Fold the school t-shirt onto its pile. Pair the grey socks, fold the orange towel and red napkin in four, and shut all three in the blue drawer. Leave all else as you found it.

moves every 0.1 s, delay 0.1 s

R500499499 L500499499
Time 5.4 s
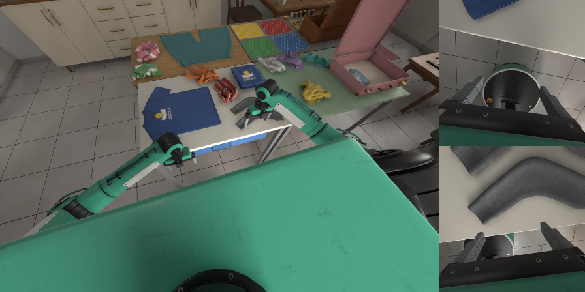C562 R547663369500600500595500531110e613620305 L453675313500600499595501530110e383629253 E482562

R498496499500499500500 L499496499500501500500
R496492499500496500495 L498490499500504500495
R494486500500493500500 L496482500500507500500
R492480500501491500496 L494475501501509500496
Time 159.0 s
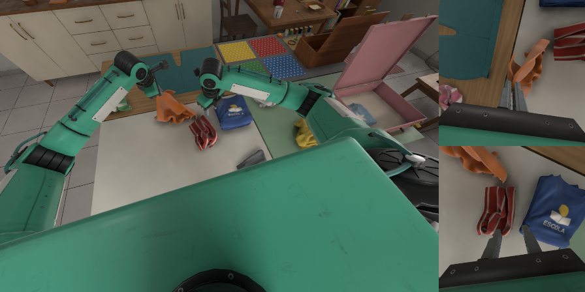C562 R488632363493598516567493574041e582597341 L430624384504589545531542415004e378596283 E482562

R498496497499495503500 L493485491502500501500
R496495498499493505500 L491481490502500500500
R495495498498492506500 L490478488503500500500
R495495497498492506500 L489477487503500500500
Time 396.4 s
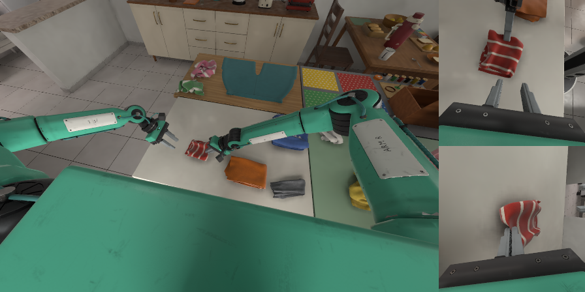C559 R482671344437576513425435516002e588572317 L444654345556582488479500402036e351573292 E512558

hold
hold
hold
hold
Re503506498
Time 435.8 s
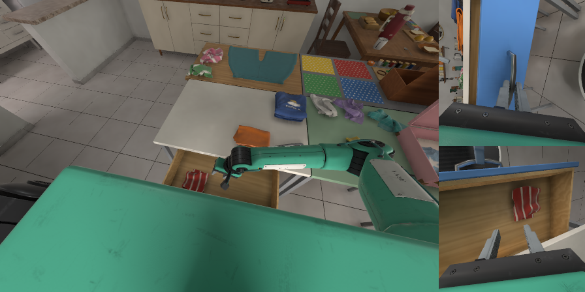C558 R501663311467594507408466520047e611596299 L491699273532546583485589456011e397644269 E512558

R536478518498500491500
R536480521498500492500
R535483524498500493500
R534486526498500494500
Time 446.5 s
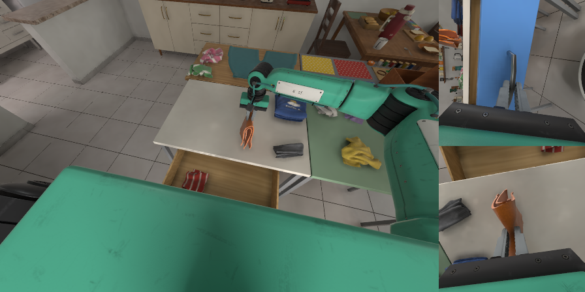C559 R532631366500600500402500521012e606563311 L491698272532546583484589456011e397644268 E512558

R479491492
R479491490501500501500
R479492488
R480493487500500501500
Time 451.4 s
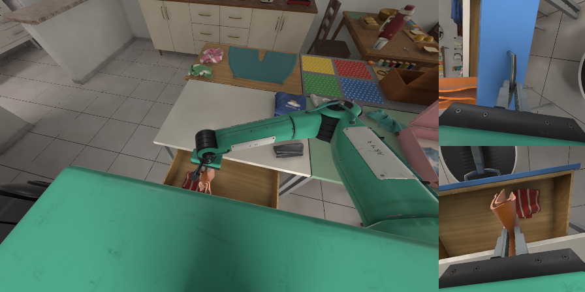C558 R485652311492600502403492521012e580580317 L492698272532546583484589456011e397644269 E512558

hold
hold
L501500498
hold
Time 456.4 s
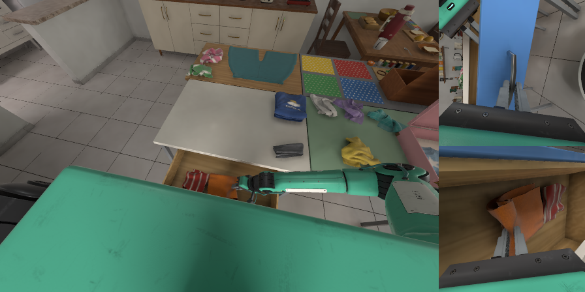C558 R518696304443581512420442517011e627604280 L491699273532546583484589456011e397644269 E512558

R509509497501500504500
R507508498501500503500
R506507498500500502500
R505504498500500502500
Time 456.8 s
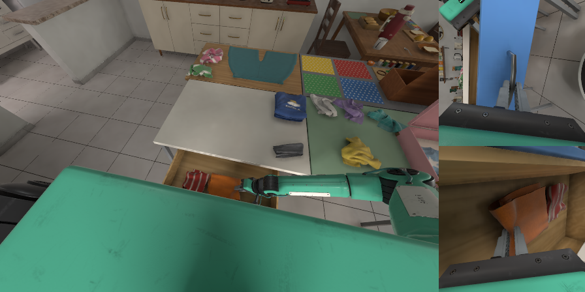C558 R522701303439578513424437516011e629604277 L491699273532546583484589456011e397644269 E512558

R504503499
hold
hold
hold
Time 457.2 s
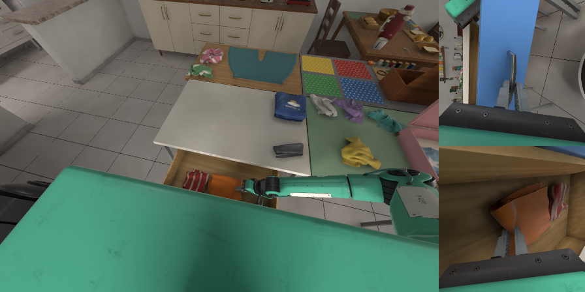C558 R523702303437577513425436516011e630604276 L491699273532546583484589456011e397644269 E512558

hold
hold
R499499500
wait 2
R500500499
hold
R499499499500500501517
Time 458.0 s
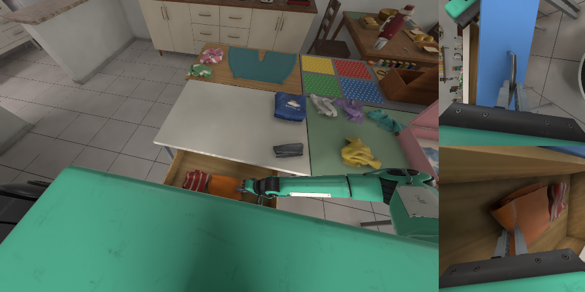C558 R523702303438577513425436516011e629604276 L491699273532546583484589456011e397644269 E512558

Re499497504
hold
R500500499
hold
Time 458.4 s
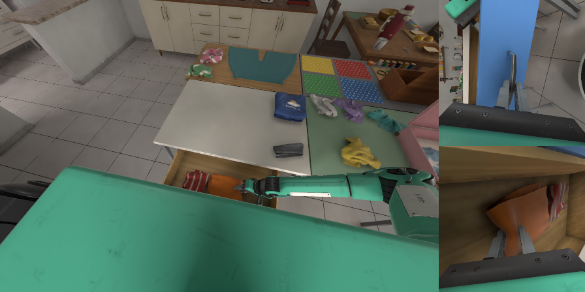C558 R523702303437577513425436516028e629604277 L491699273532546583484589456011e397644269 E512558

hold
hold
R503495498
R507491497501500500503
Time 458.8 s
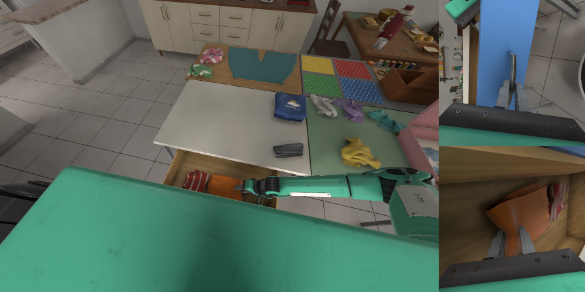C558 R523702303437576513425436516028e630603277 L491699272532546583484589456011e397644269 E512558

R511487497
R514482496
R516476496499500499500e514475501
R517472496499500496506e515470503
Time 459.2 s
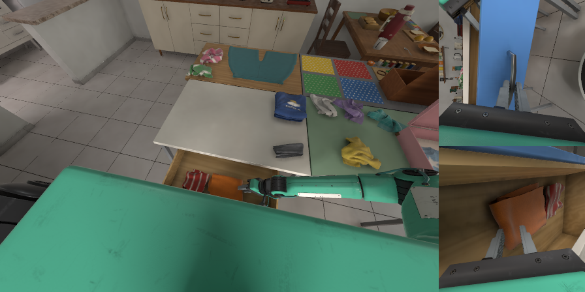C558 R529694301437577513425436516031e636596275 L491699273532546583484589456011e397644269 E512558

R517470496499500493500
R517469496498500492504
R517469496497500489500
R518469497497500486504e504466511
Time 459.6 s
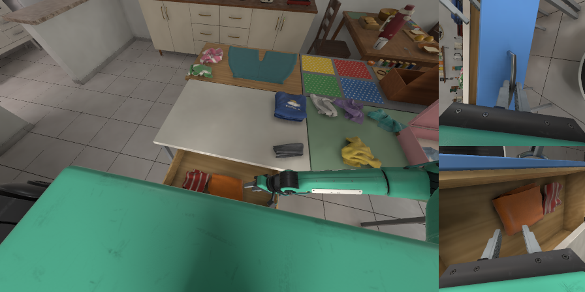C558 R537680300448585512417447518041e642584275 L491698273532546583484589456011e397644269 E512558

R518470498497499485500e501466514
R519471500496499485500e502473508
R522472503497500488500e503473503
R524474506498500490504e505470501
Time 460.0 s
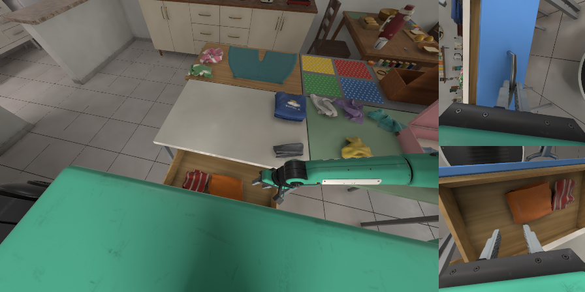C558 R545669300465593508409464519045e643574277 L491698272532546583484589456011e397644269 E512558

R524477511498499491500e505472500
R524479515498498493500e504480496
R524480518499498494500
R525482520499499494503
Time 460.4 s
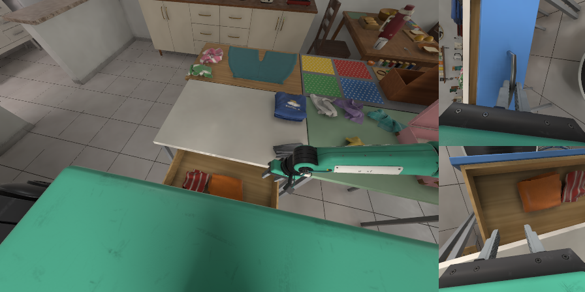C558 R557658307477597505404477518049e646560275 L491698273532546583484589456011e397644269 E512558

R525485521499499495500
R525488521500498495500
R526492522500498495500
R527496522499498496500
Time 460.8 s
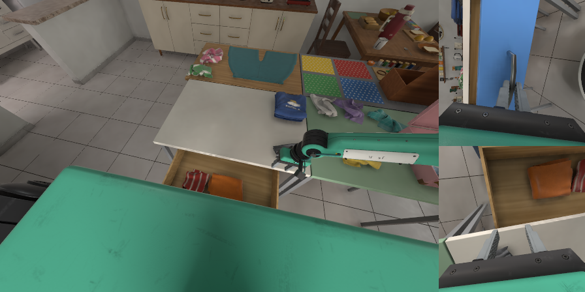C558 R567653315484599504403484516052e647555274 L491698273532546583484589456011e397644269 E512558

R528498521499498496500e501491499
R528499521500499496500e499493501
R528500521500499497500e500495500
R528500521500499497500e499499501
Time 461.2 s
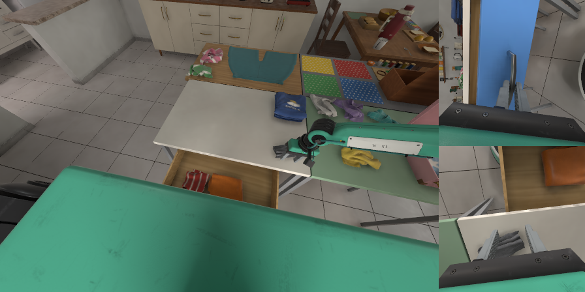C558 R581654326490599502402489514052e648552272 L491699272532546583484589456011e397644269 E512558

R528500522500499497500
R527501522500499497500
R527500522500498497500
R526501522
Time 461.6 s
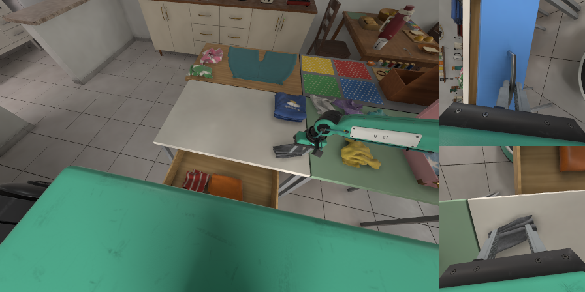C558 R593655337494600501401494512052e647552273 L491699272532546583484589456011e397644269 E512558

R526503523500499497500
R524506522500499496500
R519510518500498497500
R514512513500499498500
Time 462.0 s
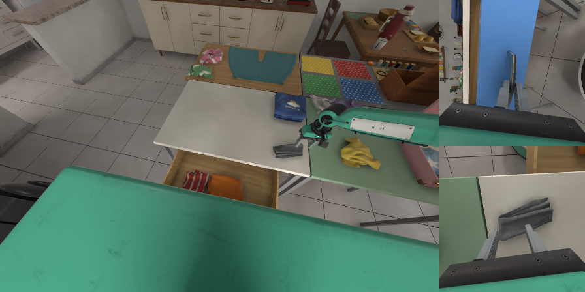C558 R603657345497600501401497510052e646554275 L491699272532546583484589456011e397644269 E512558

R510511509500500498500e493504511
R506508506
R503503503500499499500
hold
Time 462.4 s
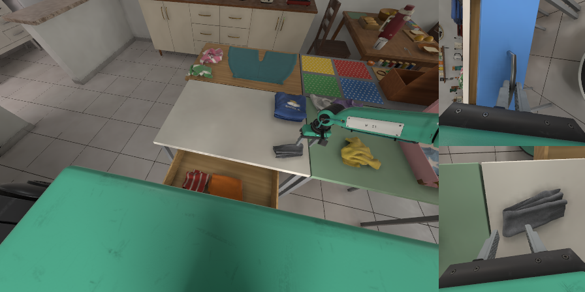C558 R607661349499600500400499509052e643556279 L491699272532546583484589456011e397644268 E512558

hold
hold
R499501500501501501500
R499504500501501502503
R500508500501501503500
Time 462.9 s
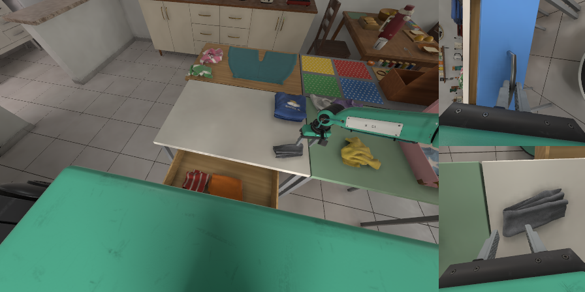C558 R607662350499600500400499509052e643556279 L491699272532546583484589456011e397644269 E512558

R500510500501501504504
R499512500501501504500
R499511501501501504500
R499511500501501504500
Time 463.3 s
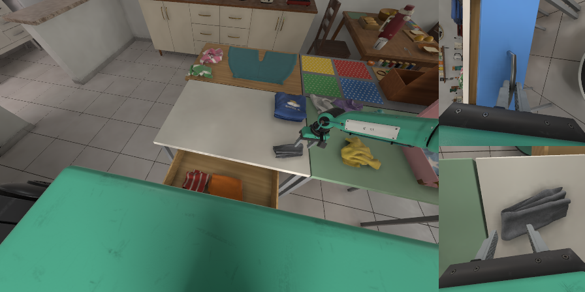C558 R607667350493600502401493511057e643561279 L491699272532546583484589456011e397644269 E512558

R499510500501501504503
R499508500501501503500
R499506500501501502500
hold
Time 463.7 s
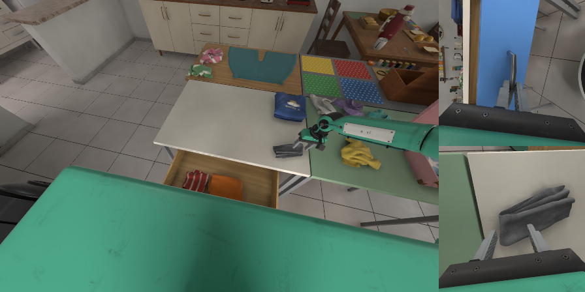C558 R606672351488599503402487512060e643564278 L491699272532546583484589456011e397644269 E512558

R500500499500500501500
hold
hold
hold
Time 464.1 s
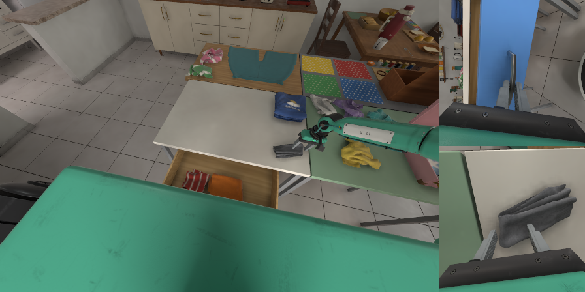C558 R606672351486599503402486512060e644565278 L491699272532546583484589456011e397644269 E512558

hold
R499498499
R498498499
hold
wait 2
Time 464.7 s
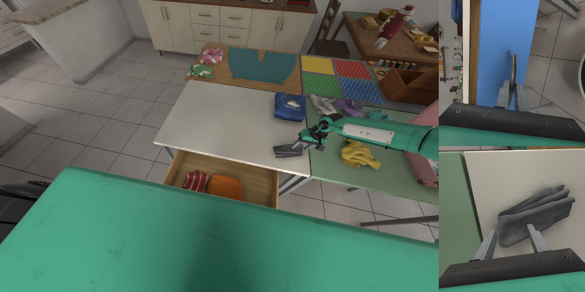C558 R606672351486599503402486512060e644564278 L491699272532546583484589456011e397644269 E512558

R500500499
R500501499
R499502499
hold
R499501499
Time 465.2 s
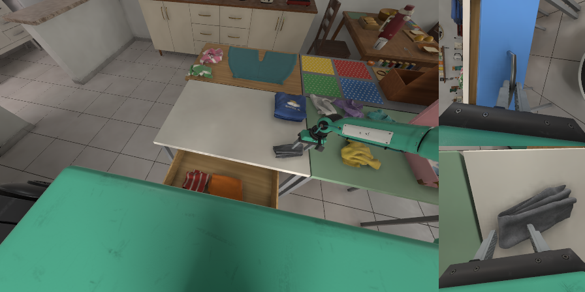C558 R606673351486599503402486512060e643565278 L491699272532546583484589456011e397644269 E512558

R499502499
R499502500
R500501500
R500501499
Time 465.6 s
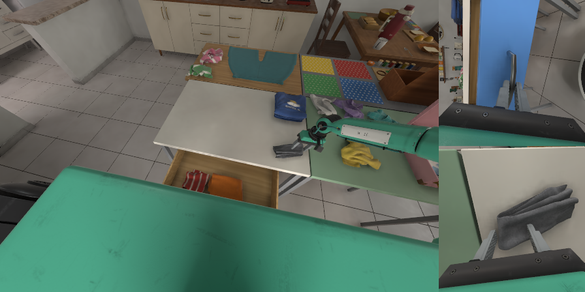C558 R606674351486599503402486512060e643566279 L491699272532546583484589456011e397644269 E512558

R499502499
R499502499500500500494
R499501499
R499501499
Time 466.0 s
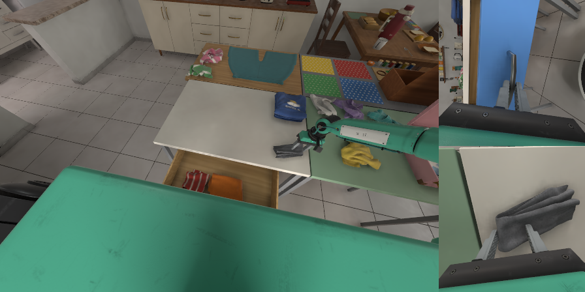C558 R606675351486599503402486512054e643566279 L491699272532546583484589456011e397644269 E512558

R500501499
R500501499501500500492
R499501499
R499501499
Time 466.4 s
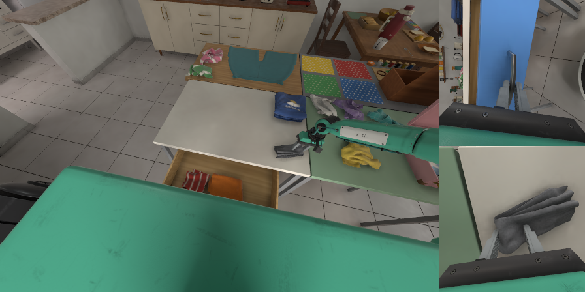C558 R605676351486599504402486512046e643567279 L491699272532546583484589456011e397644269 E512558

R500501499
R500501499500500500495
hold
hold
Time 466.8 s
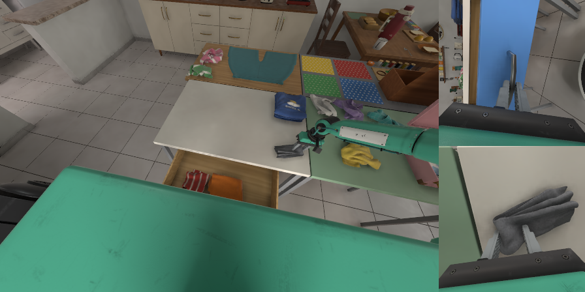C558 R605676351486599504402486512041e643567279 L491699273532546583484589456011e397644269 E512558

R500502499
R500502499500500499494
hold
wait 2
R500501499500500500493
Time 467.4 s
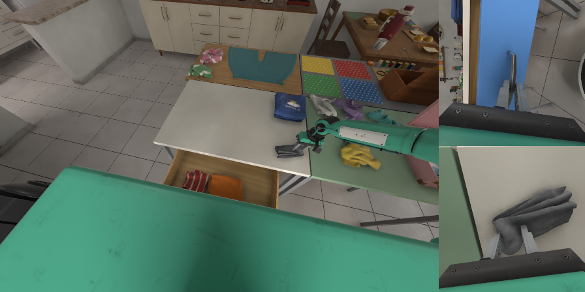C558 R605676351486599504402486512036e643567279 L491699273532546583484589456011e397644269 E512558

hold
R500502499
hold
R501502499500500499494
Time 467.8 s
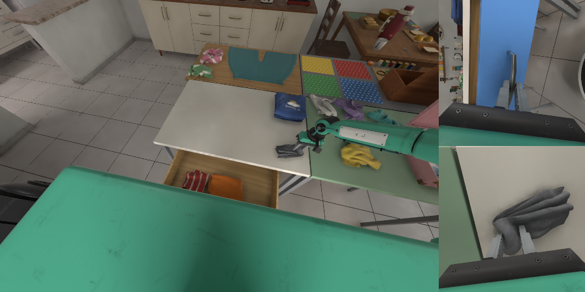C558 R605676351486599504402485512029e643567279 L491699273532546583484589456011e397644269 E512558

hold
hold
hold
R501502498499500500493
hold
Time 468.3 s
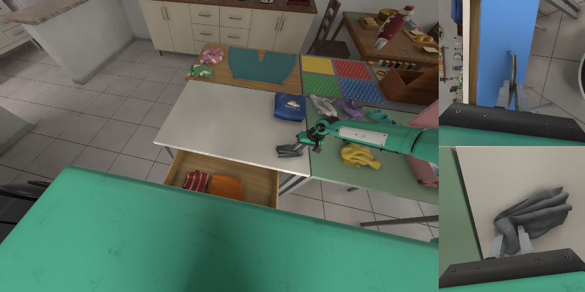C558 R605676351486599504402486512019e643567279 L491699273532546583484589456011e397644269 E512558

R501502499
hold
R501502498500500499493
hold
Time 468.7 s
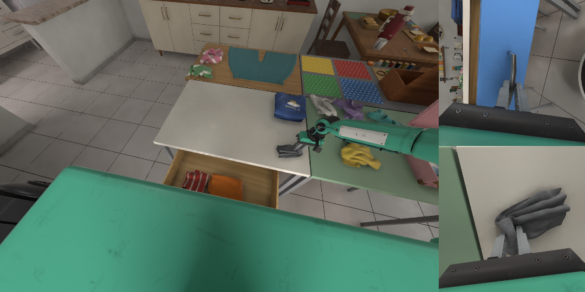C558 R605676351486599503402485512014e643567279 L491699273532546583484589456011e397644269 E512558

R501502499500500499493
R501502499500500499493
R500502498500500499495
R500502498500500500495
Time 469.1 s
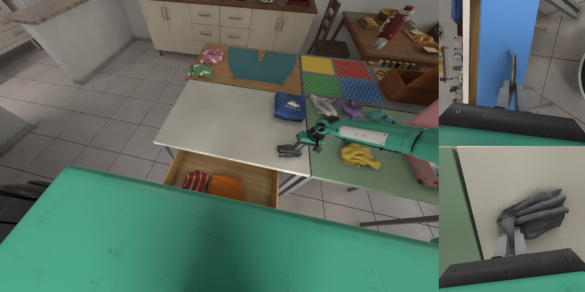C558 R605676351486599503402486512010e643567279 L491699273532546583484589456011e397644269 E512558

R501502499500500500495
hold
hold
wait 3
R500497499
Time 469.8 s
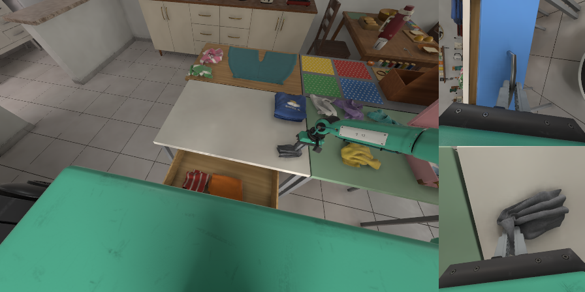C558 R605676351486599503402486512009e643567279 L491699273532546583484589456011e397644269 E512558

R500494499500500498500
R499490499499501498500
R497485499499501498500
R495480499499500497500
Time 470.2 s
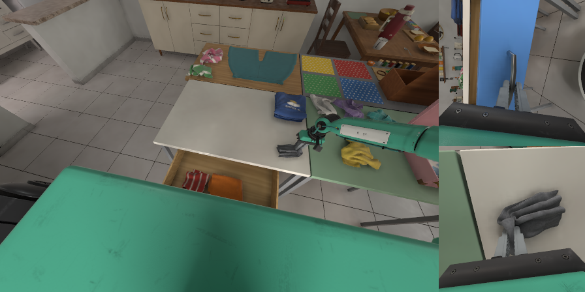C558 R605673351488599503402488513009e643565279 L491699272532546583484589456011e397644269 E512558

R494477499499500497500
R493476499499500497500
R491476499
R489477499500500498500
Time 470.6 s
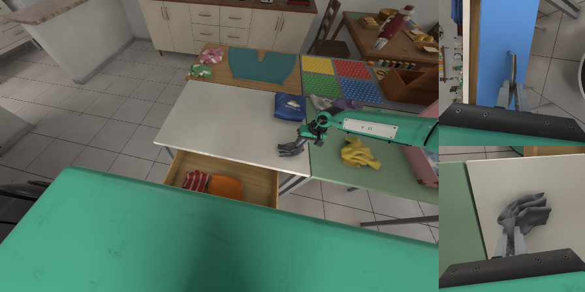C558 R602662351493600502401492513009e643558279 L491699272532546583484589456011e397644269 E512558

R487478499499500498500
R485480499499500498500
R485480499500500498500e494487508
R484481499500500498500
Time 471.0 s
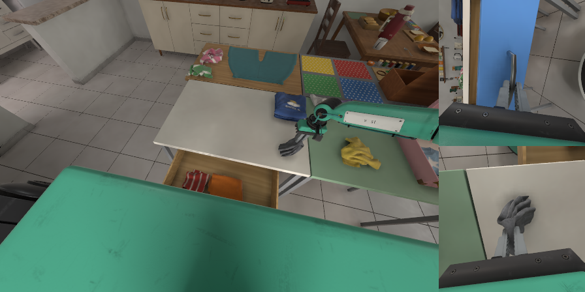C558 R596653351496600501401496513009e642553281 L491699272532546583484589456011e397644269 E512558

R483481498499500498500
R482481498499503498500
R482483498499507499500
R482483499500510499500
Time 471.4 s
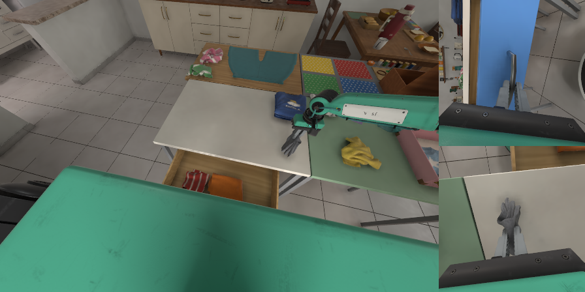C558 R589645350498600500401498517009e640549283 L491699272532546583484589456011e397644269 E512558

R481484498500513499500
R481486497499515499500
R482488496499516499500
R482491494500516499500
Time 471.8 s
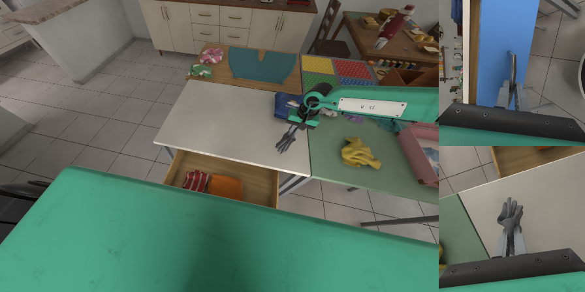C558 R581639350500600500407500536009e638545286 L491699272532546583484589456011e397644269 E512558

R483493492500516500500
R484495490500516500500
R485496488500516500500e496494504
R485496486500516500500
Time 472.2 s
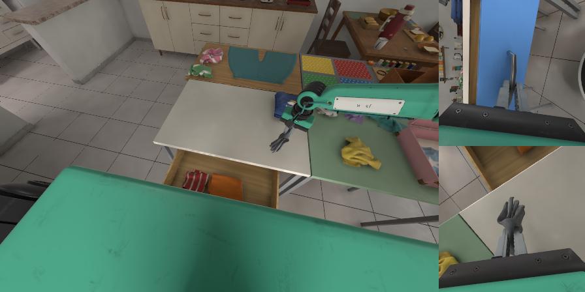C558 R573637345501600500420501560009e635543288 L491699272532546583484589456011e397644269 E512558

R486496486500517501500
R487498485500517501500
R487498484500516500500
R487498484500516500500
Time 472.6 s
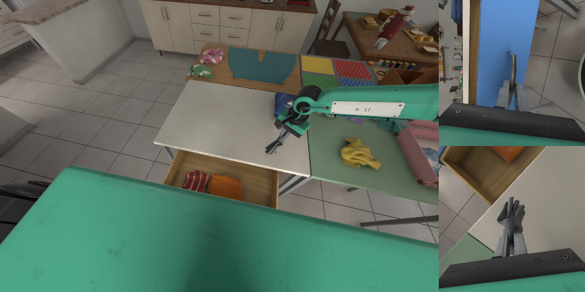C558 R567636339500600500438500578009e635542289 L491699272532546583484589456011e397644269 E512558

R488498484500516500500
R489499483500516500500
R489499483500517500500e496497503
R490500483500517500500
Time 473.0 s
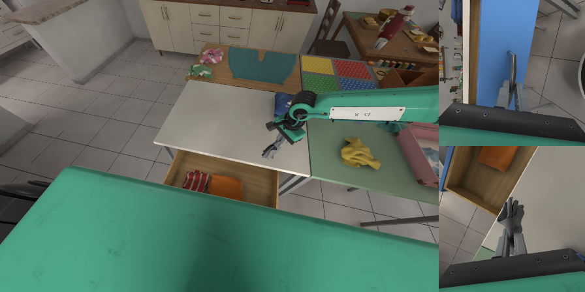C558 R562636332501600500459500591009e634541289 L491699272532546583484589456011e397644269 E512558

R490501483500516500500
R490502482501516500500
R490503483501516500500
R491504482501516500500
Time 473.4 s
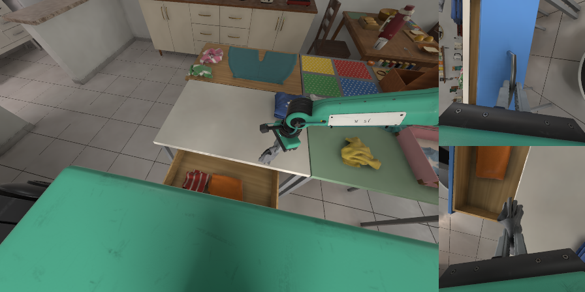C558 R558637325501600501483499599009e634541290 L491699272532547583484589456011e397644269 E512558

R492505482501516500500
R492507482501516500500
R492510484502516500500e507533497
R493511489502511501500e515565486 Le502500501
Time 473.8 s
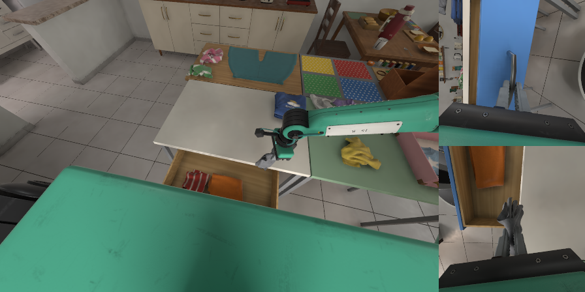C558 R554639319502600502504498600009e633543291 L491699272532547583484589456011e397644269 E512558

R499513493501507501500e516577478
R502513495501506500500e508569478
R502516496502505499500e503557480
R501520496502505499500e499548482
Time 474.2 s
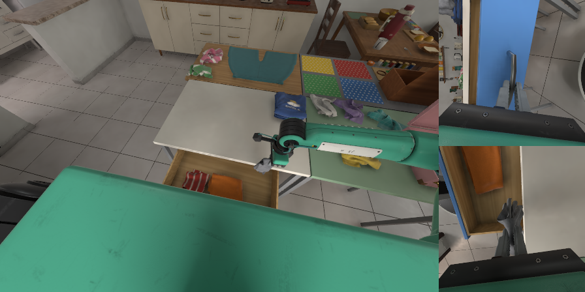C558 R553646316501600504516496599009e639578281 L491699272532547583484589456011e397644269 E512558

R500523496502504500500e497538485
R500524497502503500500e497528488
R499522498e497520492
R499519499501501500500
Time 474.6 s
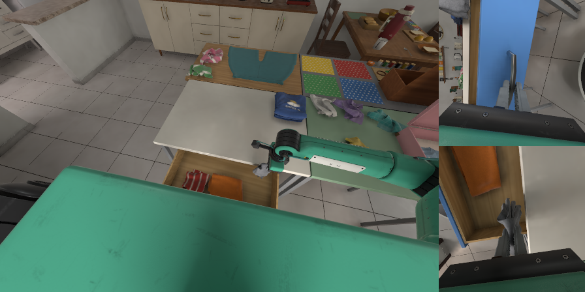C558 R553657315502600506521494598009e638591276 L491699272532547583484589456011e397644269 E512558

R500515499
R500510499
R500505499
R500502499
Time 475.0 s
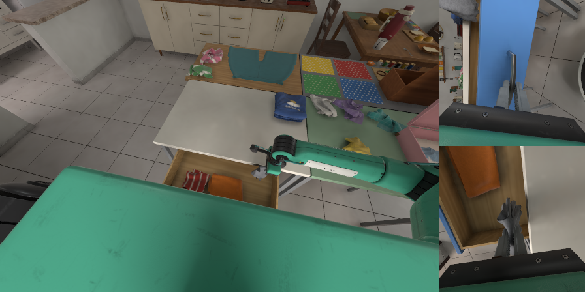C558 R553662315502600506521494598009e637594275 L491699272532547583484589456011e397644269 E512558

R500500499501501500500
hold
hold
hold
